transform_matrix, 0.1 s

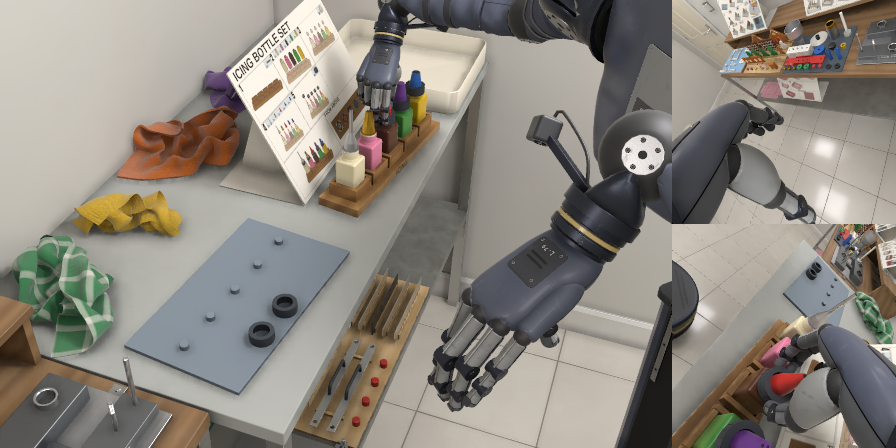R 123 -680 128, 0 0 -100, 70 71 0, 38, tips 15 18 124, 24 71 125, 6 71 125, -10 40 66, -22 39 60. L 498 202 437, 0 0 -100, -100 0 0, 96, tips 15 12 123, 21 -106 124, 4 -106 125, -13 -107 122, -28 -104 102. Camera 856 610 997, -34 -71 -62, -90 44 0
right matrix: -0.710 0.704 0.005 0.123 0.704 0.710 -0.003 -0.680 -0.006 0.001 -1.000 0.128; gripper: 0.038; thumb: 0.015 0.018 0.124; index: 0.024 0.071 0.125; middle: 0.006 0.071 0.125; ring: -0.010 0.040 0.066; little: -0.022 0.039 0.060
left matrix: 0.000 -1.000 0.000 0.498 -1.000 0.000 0.000 0.202 0.000 0.000 -1.000 0.437; gripper: 0.096; thumb: 0.015 0.012 0.123; index: 0.021 -0.106 0.124; middle: 0.004 -0.106 0.125; ring: -0.013 -0.107 0.122; little: -0.028 -0.104 0.102

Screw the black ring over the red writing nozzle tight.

right matrix: -0.710 0.704 0.005 0.122 0.704 0.710 -0.003 -0.681 -0.006 0.001 -1.000 0.127; gripper: 0.020; thumb: 0.016 0.036 0.121; index: 0.023 0.063 0.124; middle: 0.006 0.063 0.123; ring: -0.010 0.040 0.063; little: -0.021 0.039 0.058
left matrix: 0.001 -1.000 0.000 0.498 -1.000 -0.001 0.000 0.201 0.000 0.000 -1.000 0.437
